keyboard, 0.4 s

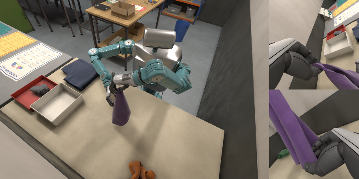R -49 726 455, 83 26 -50, -51 -1 -86, 30, tips 15 25 124, 21 69 125, 4 70 125. L -45 488 368, -24 97 1, 97 24 -5, 0, tips 18 -42 123, 23 -56 125, 5 -52 122. Base. Camera 1684, 6 79 61, 100 -7 0

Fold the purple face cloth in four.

R> d11 f3 s6 z2 thumb -1 -8 2 index 0 6 2 middle 0 4 2
